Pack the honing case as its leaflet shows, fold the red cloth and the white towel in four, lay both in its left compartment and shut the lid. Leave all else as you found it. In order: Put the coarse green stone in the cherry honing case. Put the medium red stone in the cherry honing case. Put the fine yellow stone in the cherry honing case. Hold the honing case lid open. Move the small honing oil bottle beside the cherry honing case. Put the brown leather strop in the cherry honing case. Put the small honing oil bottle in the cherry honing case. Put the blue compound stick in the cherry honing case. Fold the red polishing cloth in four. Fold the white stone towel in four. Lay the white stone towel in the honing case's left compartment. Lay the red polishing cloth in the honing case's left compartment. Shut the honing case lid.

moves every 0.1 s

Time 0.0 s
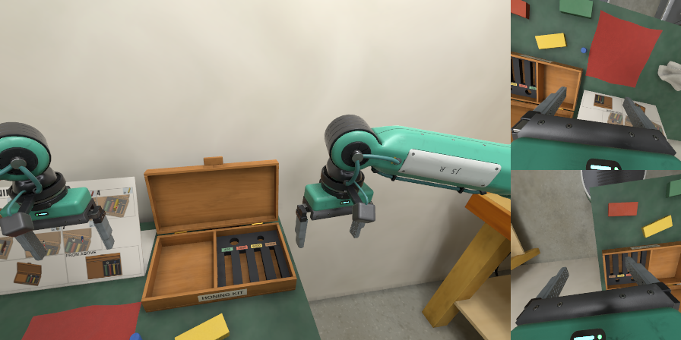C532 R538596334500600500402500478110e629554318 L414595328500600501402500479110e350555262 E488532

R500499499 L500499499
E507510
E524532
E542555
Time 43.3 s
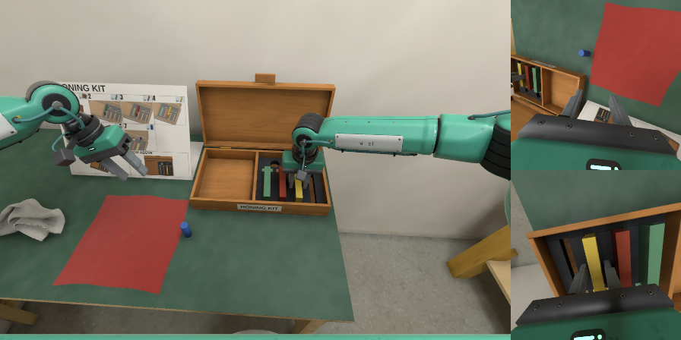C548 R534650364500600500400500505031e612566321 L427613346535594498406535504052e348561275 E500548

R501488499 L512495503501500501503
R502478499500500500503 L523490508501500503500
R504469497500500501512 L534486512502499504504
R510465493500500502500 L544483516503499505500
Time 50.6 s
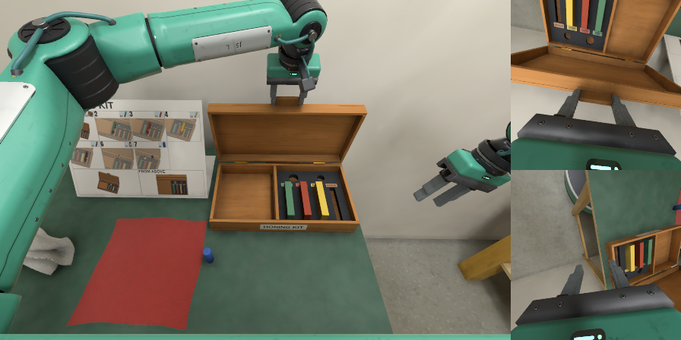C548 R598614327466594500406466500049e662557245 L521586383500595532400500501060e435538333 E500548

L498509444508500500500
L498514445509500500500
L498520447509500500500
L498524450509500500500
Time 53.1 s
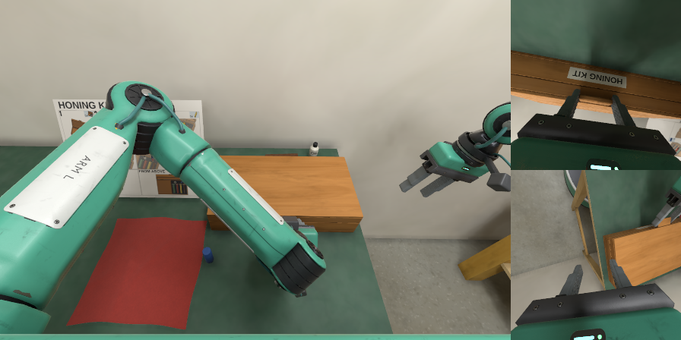C548 R593616336470595503405470500052e661557254 L520639329502566575400501502060e450562334 E500548

R472507546505501494500
R472506548505501494500e481499556
R471506549506501493500
R470506550506501493503
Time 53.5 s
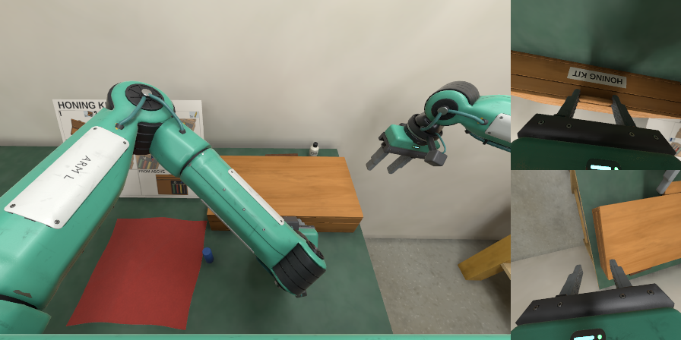C548 R581619357479597510402479499052e653557277 L520639328502566575400501502060e451562333 E500548

R471507549506501494500
R471507550506501494500
R471507549506501493500e465499547
R471507549506501493500
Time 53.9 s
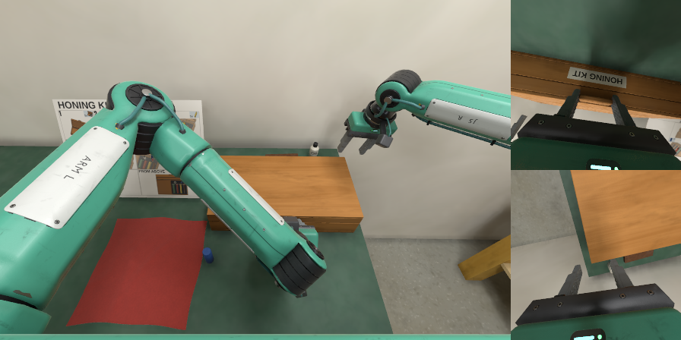C548 R568623378488598517401488499055e640558298 L520639328502566575400501502060e451562333 E500548

R472507548506501493500
R473510547506501494503
R473512546505501494500
R475514543505501494500
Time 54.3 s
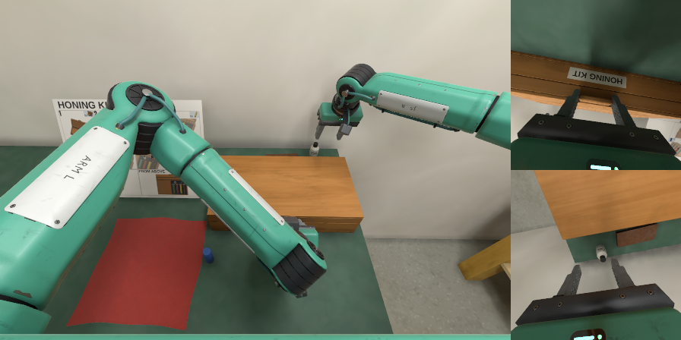C548 R557628399497597524400497500058e622559314 L520639328502566575400501502060e451562333 E500548

R482511532504501496500
R489507519503501497500
R495502509
R498500502
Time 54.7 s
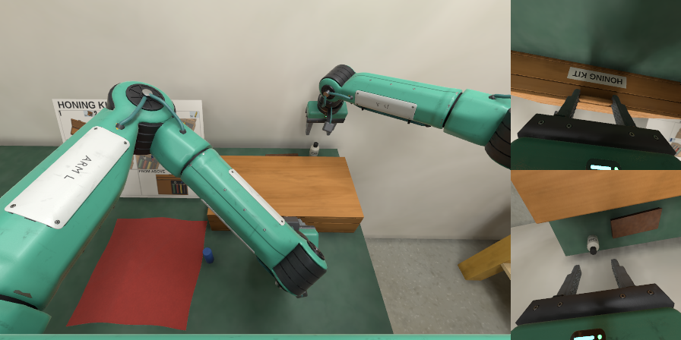C548 R553631406500596527400500501058e612561321 L520639328502566575400501502060e451562333 E500548

hold
hold
R501512499
R502526499
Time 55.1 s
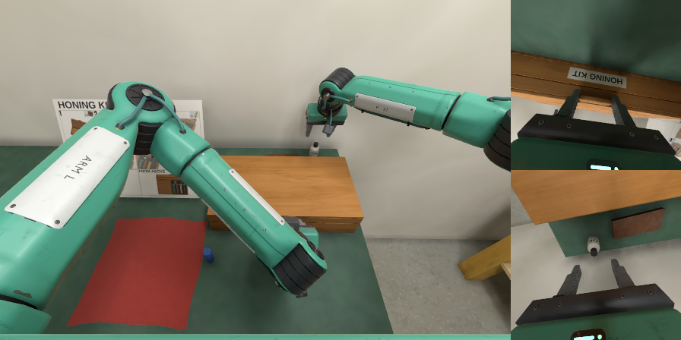C548 R554635406500596527400500500058e612562321 L521639328502566575400501502060e451562333 E500548

R501537499
R500539500
R500532499
R500521499
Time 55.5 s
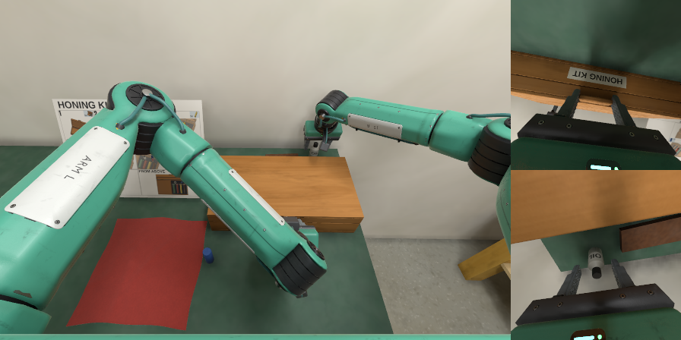C548 R554650406500596527400500500058e610570321 L520639328502566575400501502060e451562333 E500548

R499508499
hold
hold
R499499498500500500465
hold
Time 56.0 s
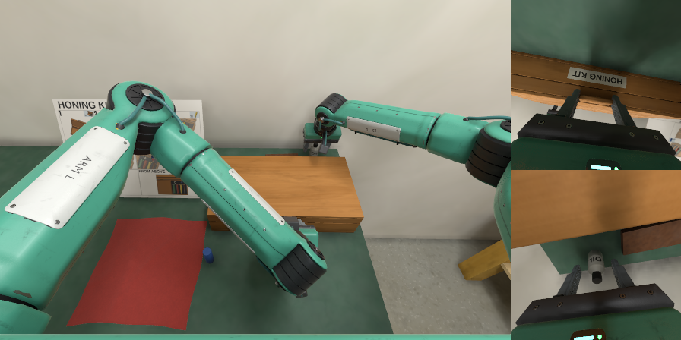C548 R554651406500596527400500500053e610571321 L520639328502566575400501502060e451562333 E500548

R499499499
hold
hold
hold
R499494499
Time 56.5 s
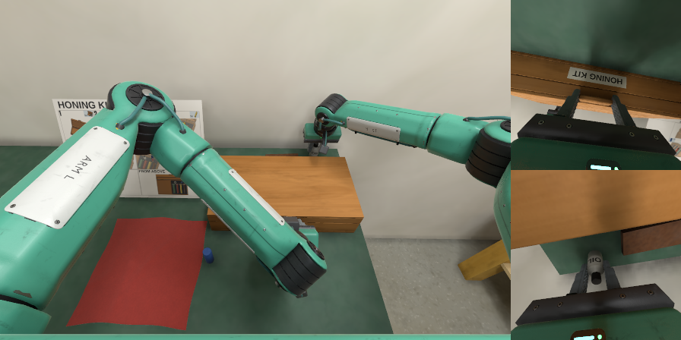C548 R554652406500596527400500500028e610571321 L520639328502566575400501502060e451562333 E500548

R499487499
R499476499
R499464499
R499454499e504476500
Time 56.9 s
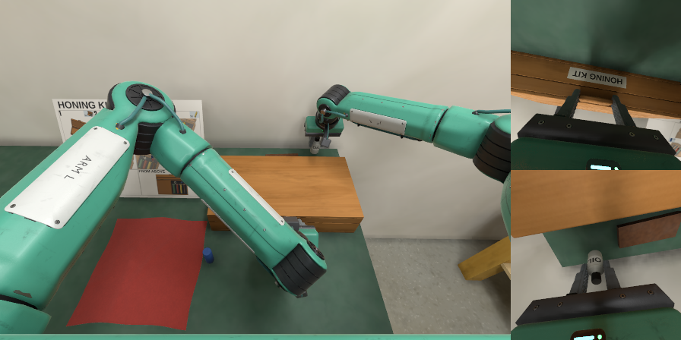C548 R554642406500596527400500500028e612567321 L520639328502566575400501502060e451562333 E500548

R499451498
R499454492
R501463483
R503475470
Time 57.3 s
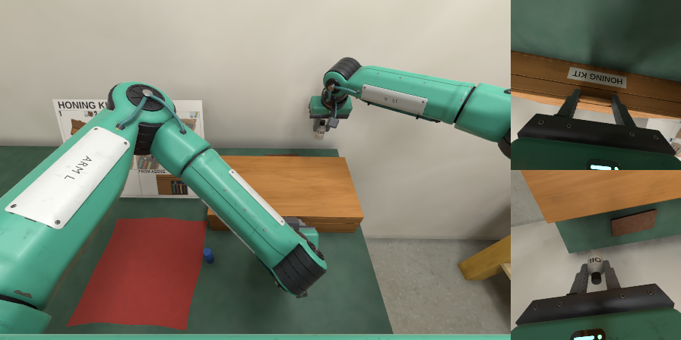C548 R554624403500596528400500500028e616557319 L521639328502566575400501502060e451562333 E500548

R504488456
R505497446
R506500443
R506501442
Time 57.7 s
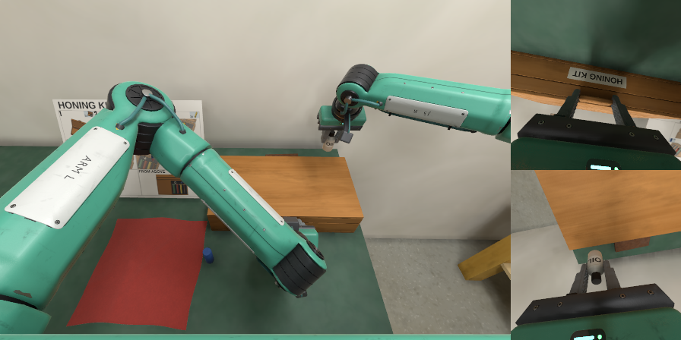C548 R557621383500596528400500500028e629555309 L520639328502566575400501502060e451562333 E500548

R505502443
R505502442e524498475
R505501442
R505501442
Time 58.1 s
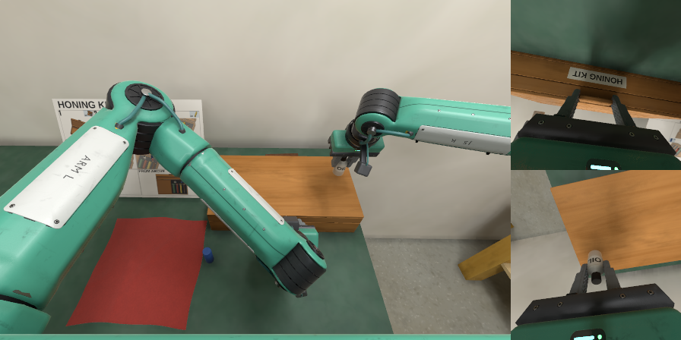C548 R559621358500596528400500500028e640554298 L520639328502566575400501502060e451562333 E500548

R505501442
R505502442
R506501442
R505504444e515502475
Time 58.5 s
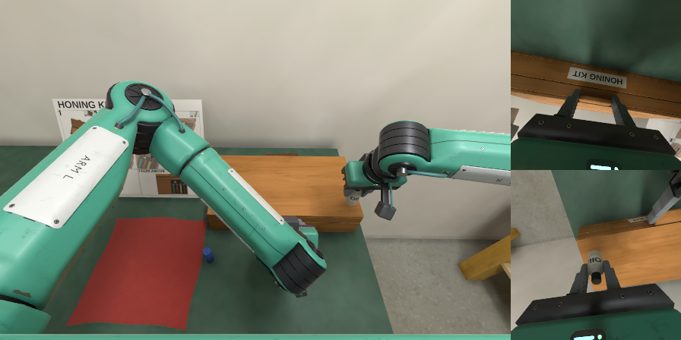C548 R562622334500596528400500500028e648556286 L520639328502566575400501502060e451562333 E500548

R504508448500500499500
R503519458
R502533470
R500542482
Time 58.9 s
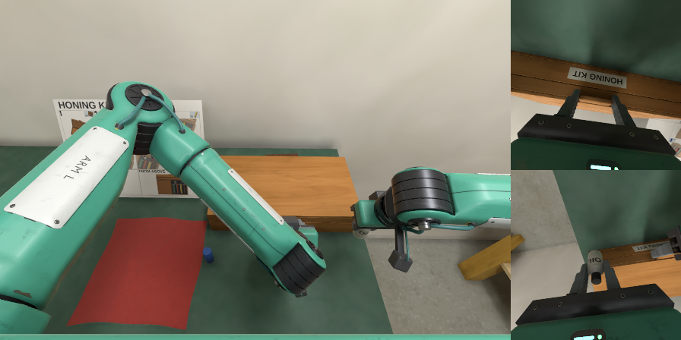C548 R564630317500596528400500500028e652560280 L520639329502566575400501502060e451562334 E500548

R500544489
R499538494
R499530497e495512505
R499522499e496507505
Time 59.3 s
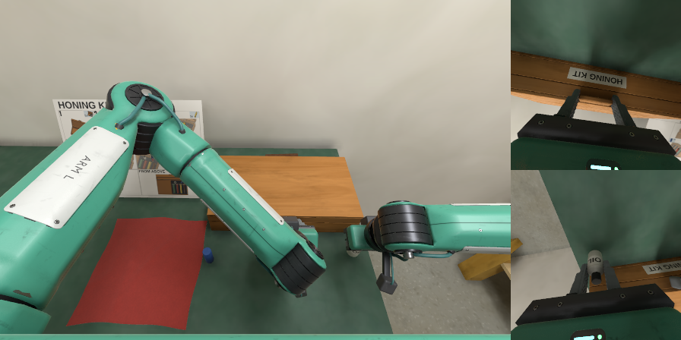C548 R564647314500596528400500500028e651568281 L520639328502566575400501502060e451562333 E500548

R499514500
R499507499
hold
hold
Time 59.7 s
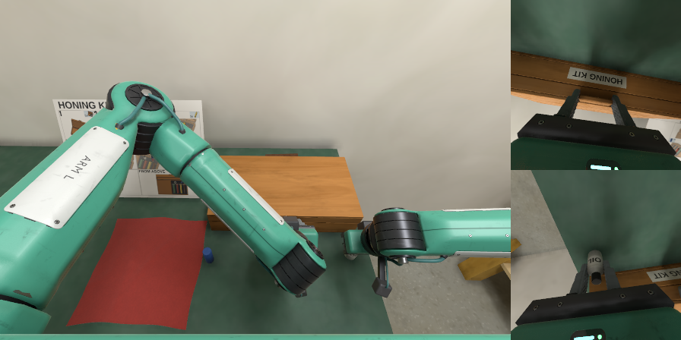C548 R564651314500596528400500500028e650569281 L520639328502566575400501502060e451562334 E500548

hold
R499499499
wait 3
R499499500501500500527
hold
R499499499500500500500
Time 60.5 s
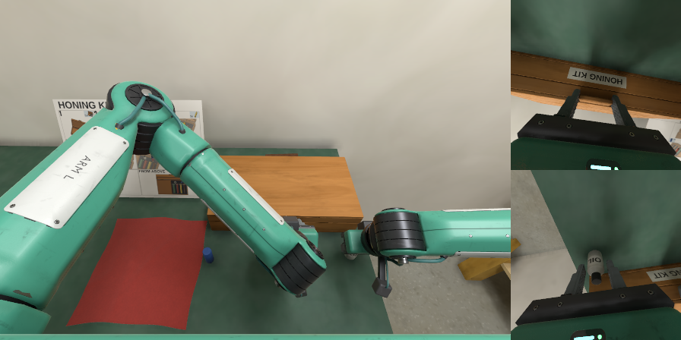C548 R564651314500596529400500500051e650569281 L520639328502566575400501502060e451562334 E500548

hold
R499496499
R499489499
R499478499
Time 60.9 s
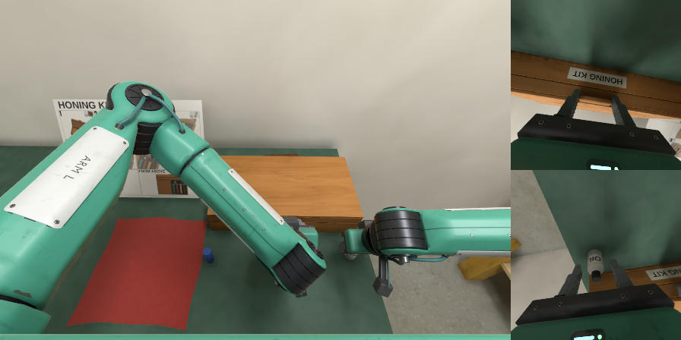C548 R564649314500596528400500500055e651568281 L520639328502566575400501502060e451562333 E500548

R499463500499500500500
R497454505499503500506
R494455514499508501500
R490464526498513502506e489481521
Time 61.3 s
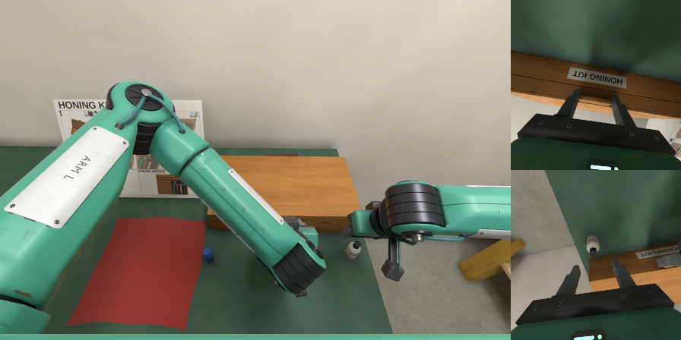C548 R563632317501596527400499506061e651562281 L520639329502566575400501502060e451562334 E500548

R485475539497519502500e482487533
R482485547496523503500e475495538
R480493550496526504500e473499538
R480497551497527504500e472499536
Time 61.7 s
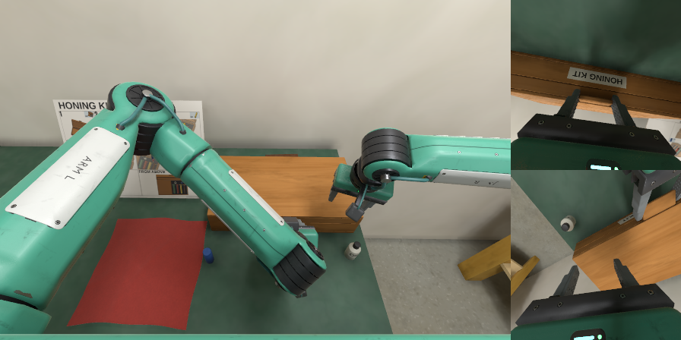C548 R556626336504598520407496538067e642558296 L520640328502566575400501502060e451562333 E500548

R481498551497526503500
R481498551497525503500
R480499551497526504500
R480499551497526504500
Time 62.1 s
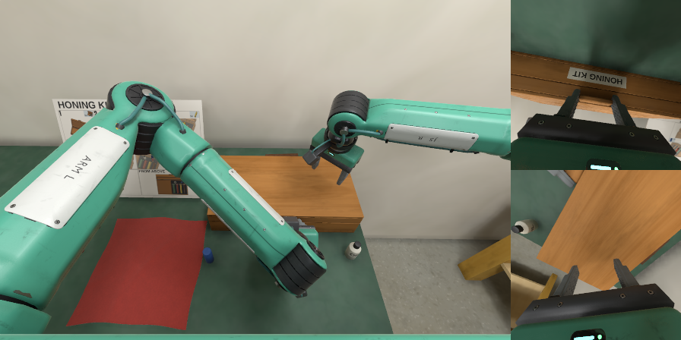C548 R548625358505599513429495570067e628559310 L520639328502566575400501502060e451562333 E500548

R480499551497526504500
R480501551497526504500
R480504550497526503500
R481509550497525503500
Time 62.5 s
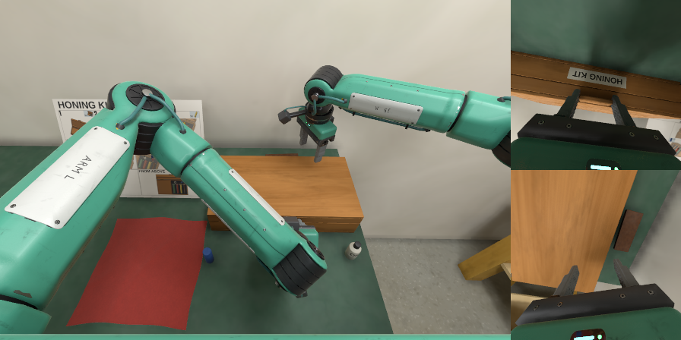C548 R540626380504600505462497592067e612562321 L520639328502566575400501502060e451562333 E500548

R482514547498524503500
R484517541498521503500
R488514530499515502500
R493509518500509501500
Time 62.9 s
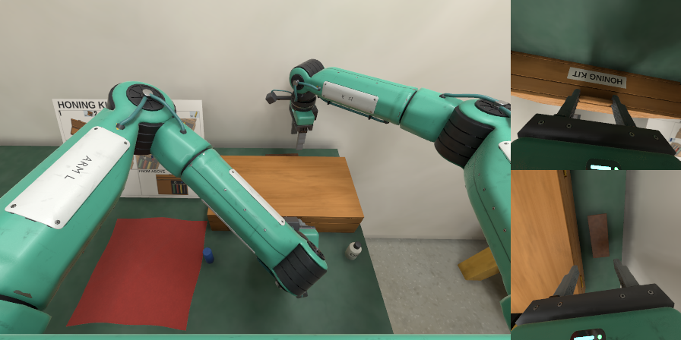C549 R534632397500600499491501600067e595566328 L521639328502566575400501502060e452562333 E500548

R497503508
hold
hold
hold
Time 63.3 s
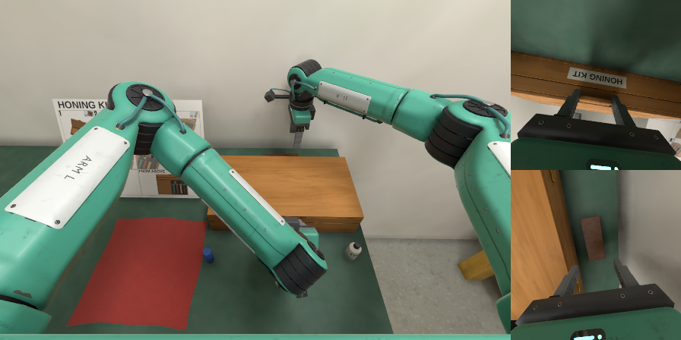C548 R533633400500600500495500600067e593567329 L521639328502566575400501502060e451562333 E500548

R499508499
R499518499
R499532498500501500500
R499542498
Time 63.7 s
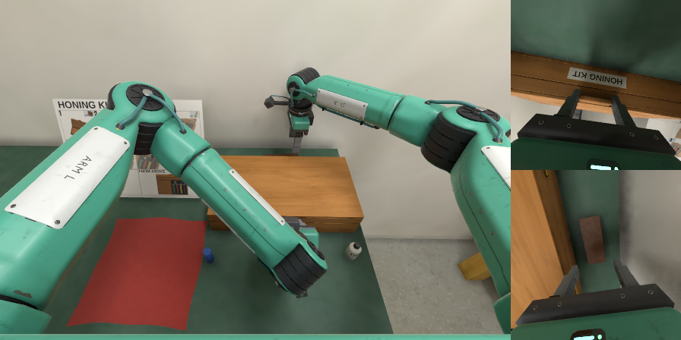C548 R533641400499600500495500600067e592571328 L521639328502566575400501502060e451562333 E500548

R499542499
R499536499
R499524499
R499513499501500499473
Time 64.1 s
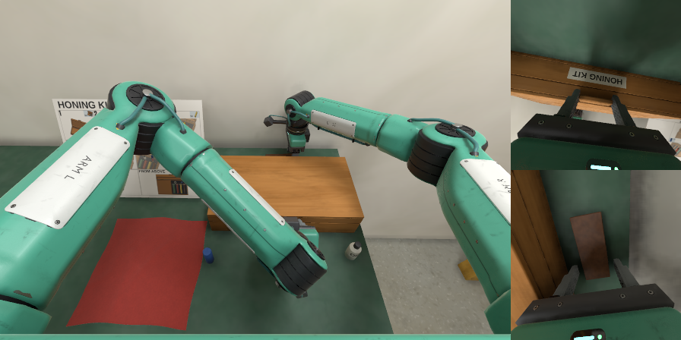C549 R533657400499600499495500600067e589579328 L521639328502566575400501502060e451562333 E500548

R499505499
hold
hold
R500498499
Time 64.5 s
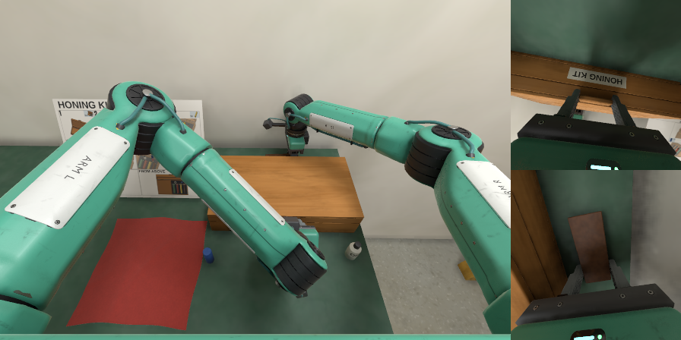C548 R533658400500600500495500600049e588579328 L521639328502566575400501502060e451562333 E500548

R500492499
R499483499
R498469498
R498458498
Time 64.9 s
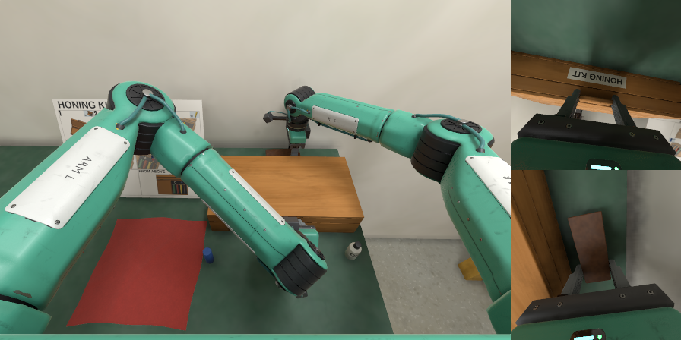C548 R533649399500600500495500600049e590576328 L521639328502566575400501502060e451562333 E500548

R500452498
R501452496500498501500
R505459487501493502500e520479496
R512468478502488502500
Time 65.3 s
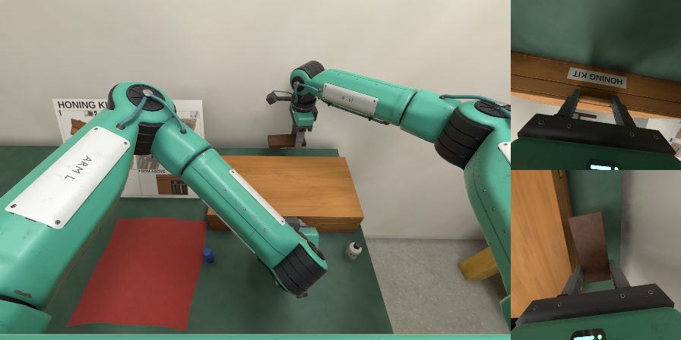C549 R535631396499600502489498599049e597566327 L521639328502566575400501502060e452562333 E500548

R520478466503482503500
R524487457503477504500
R526490453503475505500
R526490452504474505500
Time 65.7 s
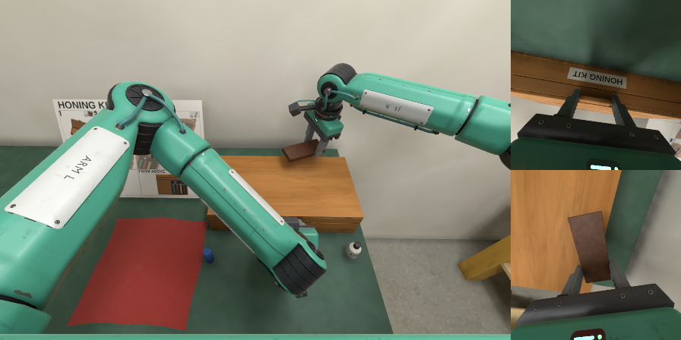C548 R545625379491599506457491590049e618563317 L520639328502566575400501502060e451562333 E500548

R527491453504474505500
R530493454504474505500
R533495458504474505500
R537496462504474505500
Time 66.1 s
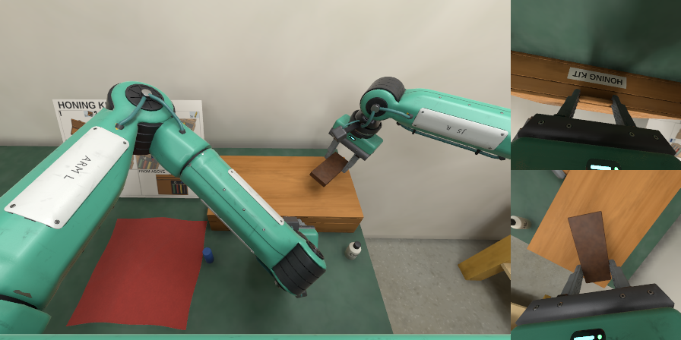C548 R559623361482598508428481567049e638563300 L520639328502566575400501502060e451562333 E500548

R540497464504474505500
R542498465504474505500e534496448
R542498465504474504500
R541497466504474504500
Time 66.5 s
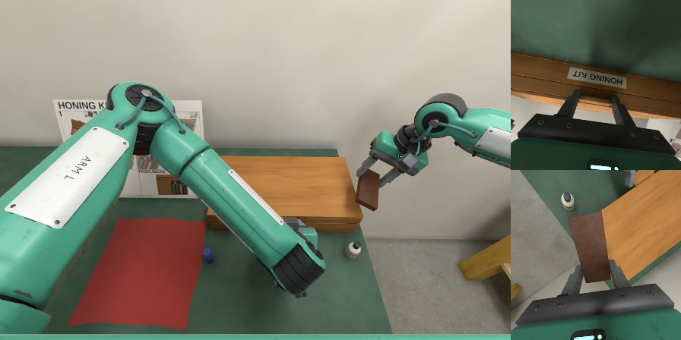C548 R577622346472596505410472533049e653562277 L520640328502566575400501502060e451562333 E500548

R540497466504474504500
R537497469504477504500
R529498476503482503500
R518498484502488502500
